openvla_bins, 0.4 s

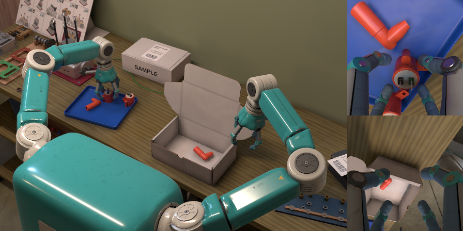R 222 70 1610, -13 70 70, -85 29 -44, 60, tips 0 -37 123, 37 0 123, 0 37 123, -37 0 123. L -258 -88 2056, 3 77 64, -74 -41 54, 54, tips 0 33 123, 34 0 124, 0 -34 123, -34 0 124. Base. Camera 1296, -1 -76 -64

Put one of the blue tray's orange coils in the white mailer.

128 128 128 128 128 128 120 128 128 128 128 128 128 128 128 128 128 128 128 128 132 131 128 128 128 78 128 123 128 123 128 128 128 133 128 133 128 128 128 128 128
